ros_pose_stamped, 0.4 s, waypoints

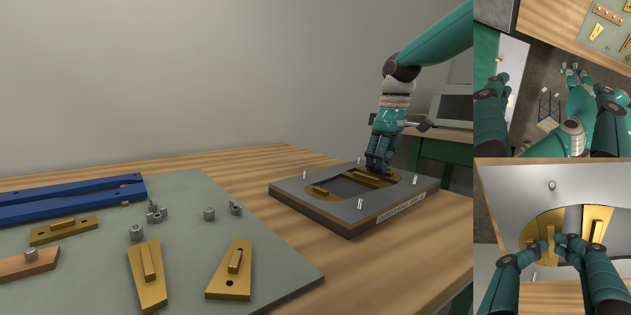R 294 -709 886, 2 1 -100, 22 98 1, 6, tips 0 -13 144, 12 10 144, -12 9 146. L 327 330 1317, 0 0 -100, 0 -100 0, 126, tips 0 75 145, 12 -74 147, -12 -74 147. Base. Head -46 16. Camera 173 -67 1069, 67 -69 -28, -72 -70 0
right_pose: {position: {x: 0.2936, y: -0.7093, z: 0.8858}, orientation: {x: 0.109, y: 0.994, z: 0.006, w: 0.012}}
right_gripper: {position: 0.0060}
right_thumb: {thumb_x: 0.0000, thumb_y: -0.0133, thumb_z: 0.1441}
right_index: {index_x: 0.0115, index_y: 0.0100, index_z: 0.1440}
right_middle: {middle_x: -0.0115, middle_y: 0.0094, middle_z: 0.1463}
left_pose: {position: {x: 0.3266, y: 0.3303, z: 1.3170}, orientation: {x: 1.000, y: 0.000, z: 0.002, w: 0.002}}
left_gripper: {position: 0.1261}
left_thumb: {thumb_x: 0.0000, thumb_y: 0.0751, thumb_z: 0.1455}
left_index: {index_x: 0.0115, index_y: -0.0741, index_z: 0.1465}
left_middle: {middle_x: -0.0115, middle_y: -0.0741, middle_z: 0.1465}
base: {forward: 0.0000, left: 0.0000, turn_left: 0.000}
head: {pan: -0.799, tilt: 0.280}

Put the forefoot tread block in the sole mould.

right_pose: {position: {x: 0.2935, y: -0.7089, z: 0.8841}, orientation: {x: 0.108, y: 0.994, z: 0.005, w: 0.011}}
right_gripper: {position: 0.0150}
right_thumb: {thumb_x: 0.0000, thumb_y: -0.0177, thumb_z: 0.1445}
right_index: {index_x: 0.0115, index_y: 0.0132, index_z: 0.1451}
right_middle: {middle_x: -0.0115, middle_y: 0.0149, middle_z: 0.1461}
left_pose: {position: {x: 0.3267, y: 0.3290, z: 1.3167}, orientation: {x: 1.000, y: 0.000, z: 0.002, w: 0.002}}
head: {pan: -0.798, tilt: 0.276}
